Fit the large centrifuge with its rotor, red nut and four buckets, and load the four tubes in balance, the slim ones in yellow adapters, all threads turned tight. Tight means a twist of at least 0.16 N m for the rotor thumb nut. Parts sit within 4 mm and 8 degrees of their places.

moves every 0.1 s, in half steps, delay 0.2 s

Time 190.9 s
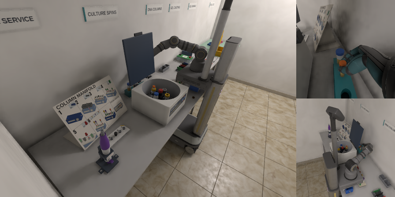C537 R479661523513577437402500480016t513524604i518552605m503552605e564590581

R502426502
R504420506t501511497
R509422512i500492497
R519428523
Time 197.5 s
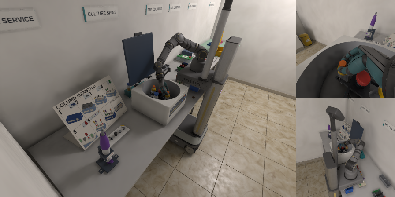C537 R545649465561574473455505411017t513522604i518553606m503551605e566578559

Rt500492500i500510500m500510500
Rt500487500i500514500m500515500
Rt500490500
hold
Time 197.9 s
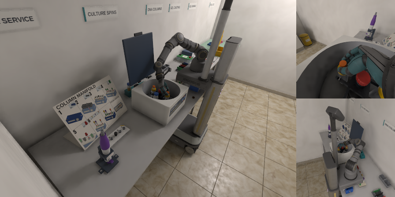C537 R545649465561574473455505411022t513521604i518556606m503555605e566578559

hold
hold
hold
hold
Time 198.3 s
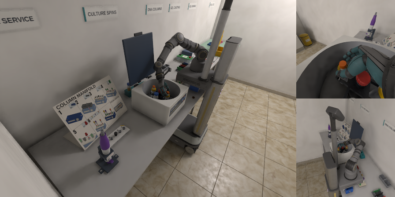C537 R545649465561574473455505411045t513510604i518569606m503568605e566578559

hold
R500496502
R500488502
R500476502
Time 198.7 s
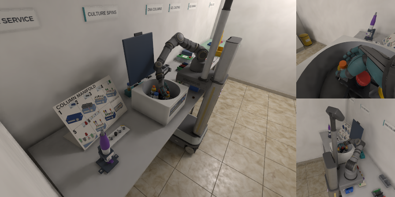C537 R545649465561574473455505411046t513510604i518569606m503569605e566578559

R502462506
R503450514500502500500
R506450534500508500500
R509458562498514500500
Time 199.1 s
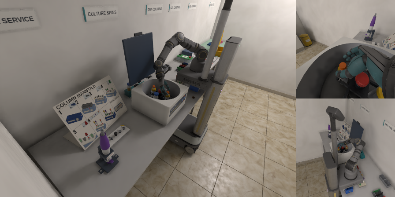C537 R545645465561574473455505411046t513510604i518569606m503569605e567576559

R515470587498520500500
R516478607498526500500
R516484615498528498500
R513488619498528498500
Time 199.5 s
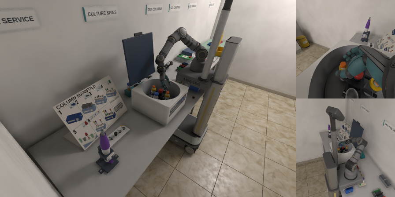C537 R546638473559574468449504414046t513510604i518569606m503569605e572568568

R511490622498526496500
R507492628498528496500
R505494628496528496500
R501498626496528496500
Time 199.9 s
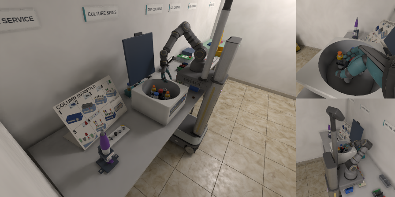C537 R548636491553574459436503423046t513510604i518569606m503569605e582560585

R497500620496526496500
R490504617496526496500
R482506613496526498500
R474512610494528498500
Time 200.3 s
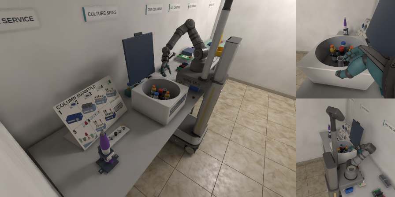C537 R548635515546572448423503436046t513510604i518569606m503569605e595557598

R460516602494528498500
R447520591494528498500
R430522574496526498500
R417524553496526498500
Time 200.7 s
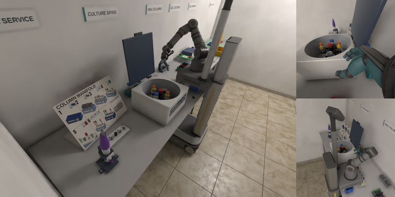C537 R544637533537569438413502450046t513510604i518569606m503569605e604559606

R406524531496524498500
R396526512496524498500
R390524494496522500500
R383524476496524500500
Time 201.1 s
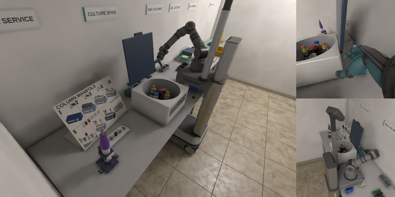C537 R530641544528567431407502464046t513510604i518569606m503569605e600565610

R378524461496522500500
R377522449496522500500
R381520443498522502500
R390518440498522502500
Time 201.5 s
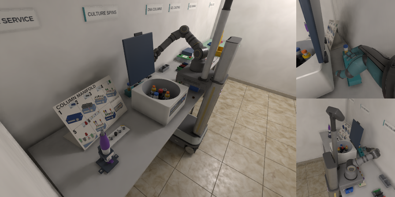C537 R512645542520565427403502475046t513510604i518569606m503569605e587574607

R400516439500520502500
R406516437498518502500
R410516437500518502500
R416516439500518502500
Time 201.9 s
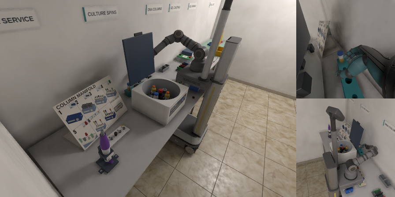C537 R490649531510564423401501489046t513510604i518569606m503569605e574582598

R433518450500514502500
R456522464500510502500
R477520481500506502500
R492512492
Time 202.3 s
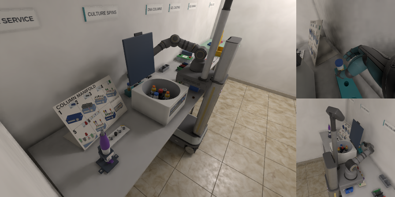C537 R476652522503564423400501497046t513510604i518569606m503569605e565589585

hold
hold
hold
hold
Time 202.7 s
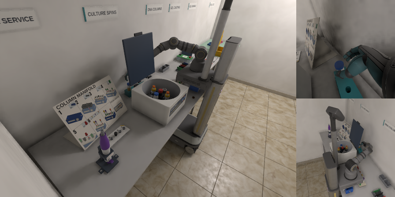C537 R471655518500564423400500501046t513510604i518569606m503569605e563593581

hold
hold
R502498500
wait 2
R494504492t500501500i500499500m500499500
R487512483
R485524477
R489528477
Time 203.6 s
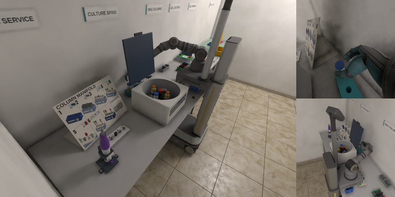C537 R471655518500564423400500501046t513510604i518569606m503569605e563593581

R495528482
R497522488
R500514494
hold
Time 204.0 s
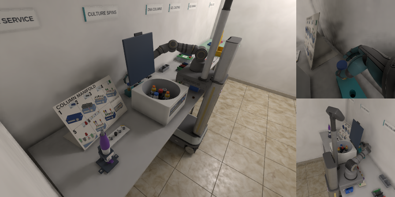C537 R469660514500564423400501500045t513511604i518568606m503568605e561598576

hold
hold
Rt500503500i500497500m500497500
Rt500505500i500495500m500495500
hold
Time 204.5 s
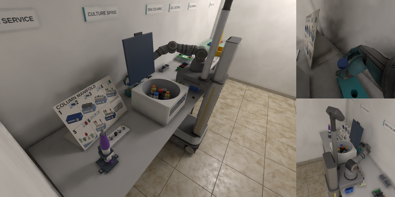C537 R469662512500564423400500501045t513511604i518568606m503568605e561600576

Rt499504500i500494500m500495500
Rt499504500i500494500m500495500
Rt500504500i500494500m500495500
Rt500504500i500493500m500495500
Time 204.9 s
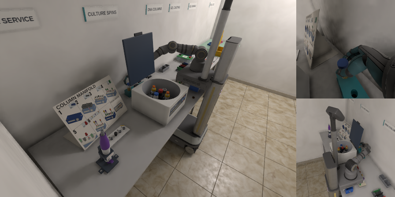C537 R469662512500564423400500501036t513515604i518564606m503563605e561600576

Rt500499500i500499499m500495500
Rm500495500
Rt500503500i500495499m500499500
Rt501510498i500492499
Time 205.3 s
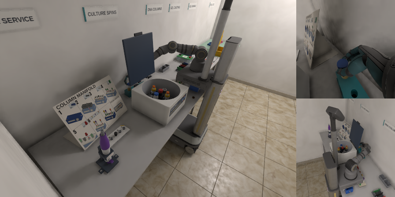C537 R469662512500564423400500501030t512516605i518559606m503557605e561600576

Rt501516497i499489498m501498499
R502494502t501517496i499489497m501497498
R500478502i499488497m500496498
R500456502t502515497
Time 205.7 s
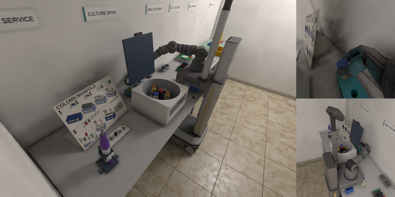C537 R469662512500564423400500501029t512516605i518557606m503557606e561600576

R500432502
R502418502
R506410508
R513410513500498500500
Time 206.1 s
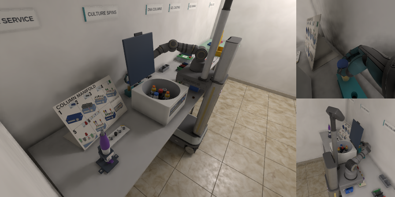C537 R469656512500564423400500501027t512517604i518557606m503557605e562595576

R526418529500496500500
R536428542500492500500
R549440555500492500500
R556448563500490500500e545442550
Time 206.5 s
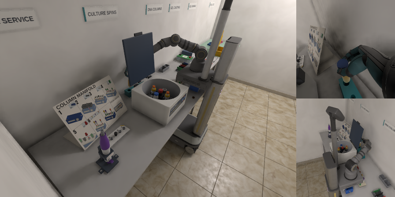C537 R471641514500564423400500500027t512517604i518557606m503557605e565583577

R560458565500490500500e547448549
R560464565498490500500e549454545
R562470563498490498500e549462545
R566470562498490498500e552462541
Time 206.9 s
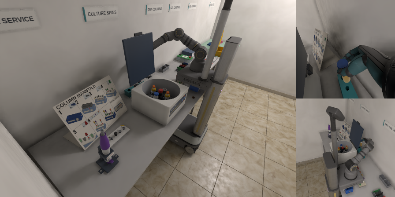C537 R480632524504564423400500495027t512517604i518557606m503557605e572573586

R574470564500488498500
R586470563500488500500
R600468561500486500500
R611468556500486500500
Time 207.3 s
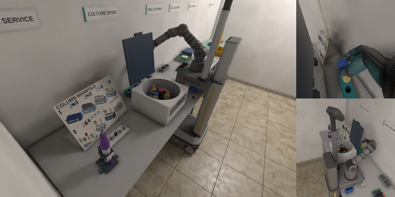C537 R489627533508563423400500490027t512517604i518557606m503557605e582566593

R615468544500484500500
R614468528500484500500
R609468510500484498500
R606468494498484498500
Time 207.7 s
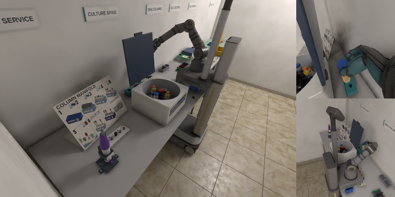C537 R509622545514564424402500482027t512517604i518557606m503557605e596557598

R601468474498482498500
R594468455498482500500
R579470436500480500500
R562474420500480500500
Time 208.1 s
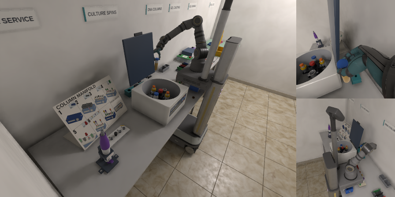C537 R528616545521564426404500473027t512517604i518557606m503557605e610548593

R543478405500478500500
R530482394498478498500
R520488387498478498500
R510494387498480500500
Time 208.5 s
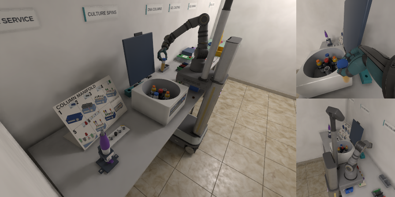C537 R540612532529564429407500462027t512517604i518557606m503557605e616542580

R502500392500482500500
R498508394500482500500
R494518398500482500500
R492528400500484500500
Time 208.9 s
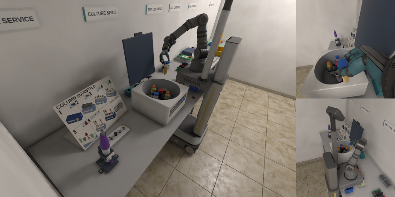C537 R543611512538564433413501451027t512517604i518557606m503557605e611543580

R491546410500486500500
R494562424500488500500
R495568452
R499560476t503515497i499487496m501497499
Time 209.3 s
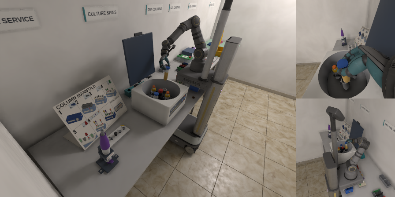C537 R542615494546564438419501442027t512517604i518557606m503557605e596549582

R500538494500500502500
hold
hold
hold
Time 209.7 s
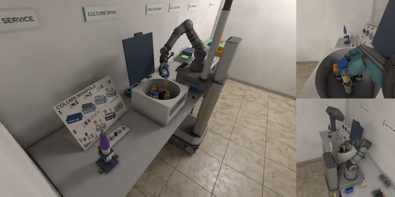C537 R542626487548564439421501439027t513517604i518557606m503557605e585557582

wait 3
R500498504
hold
hold
R498506504498500500500
R498514506496500498500
R498522506
